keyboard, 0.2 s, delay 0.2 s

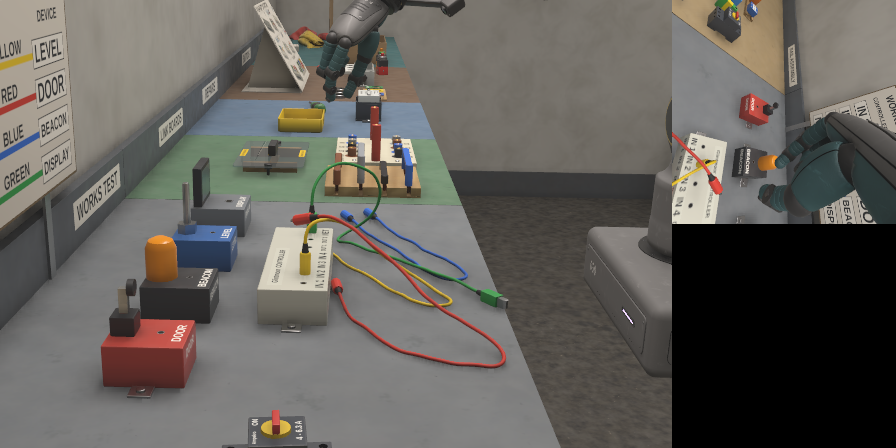R 8 162 1073, -20 97 16, -63 0 -77, 11, tips 12 23 104, 13 56 105, 5 37 62. Base. Camera 1290, 0 29 96, 100 -1 0

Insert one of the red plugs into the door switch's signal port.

> a8 f29 s4 x11 thumb 0 5 -1 index 1 -5 -1
